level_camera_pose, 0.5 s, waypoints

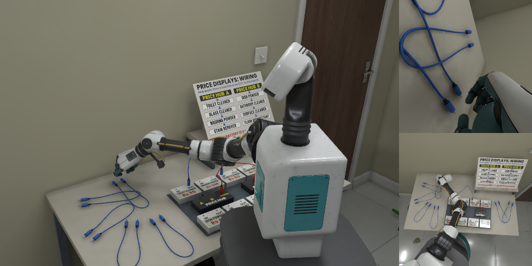R -314 861 1420, -36 83 44, -77 0 -63, 9, tips 18 30 106, 18 65 108, 6 43 74, -10 40 66, -21 39 59. Base. Camera 899, 1 42 91, 100 -2 0
R422715605464583544423500437009t500500500i500500500m500500500r500500500l500500500 B500500500

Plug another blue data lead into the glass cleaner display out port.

R422725605459577550423500437009
